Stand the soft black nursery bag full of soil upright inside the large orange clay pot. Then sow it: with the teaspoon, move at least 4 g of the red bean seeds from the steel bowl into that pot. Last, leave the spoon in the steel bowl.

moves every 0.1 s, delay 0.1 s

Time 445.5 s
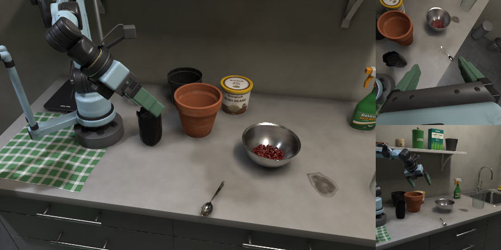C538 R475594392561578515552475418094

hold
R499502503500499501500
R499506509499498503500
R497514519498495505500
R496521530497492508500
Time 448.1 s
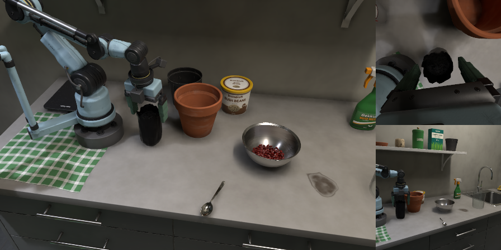C538 R467640441506599513591500458094

R500514501
R500507500
R500503500
hold
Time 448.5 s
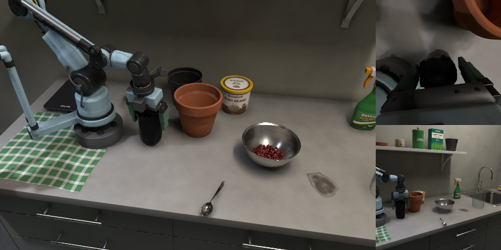C538 R467645442506599513591500458094

hold
hold
R500500500500500501494
hold
hold
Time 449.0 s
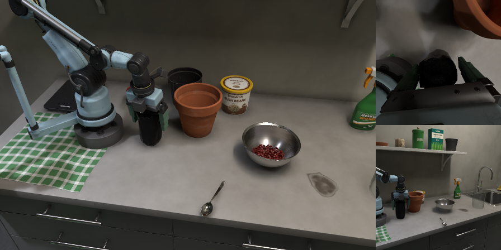C538 R467646442506599513591500458094

hold
hold
R500500500500500500494
hold
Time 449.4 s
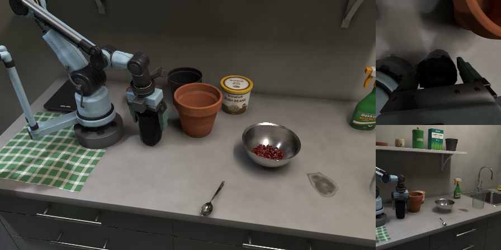C538 R467646442505599513591500458082

R500500500500500500494
hold
R500500500500500500494
hold
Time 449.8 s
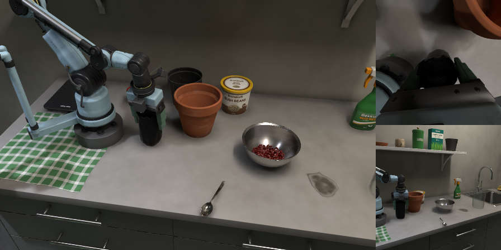C538 R467646442505599513591500458071

R500500500500500500494
hold
R500500500500500499494
hold
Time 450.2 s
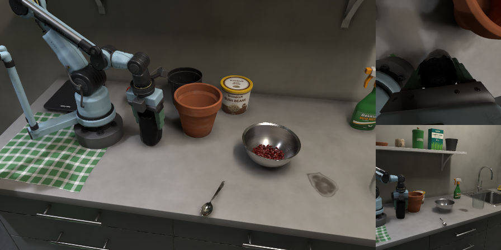C538 R467646442505599513591500458064

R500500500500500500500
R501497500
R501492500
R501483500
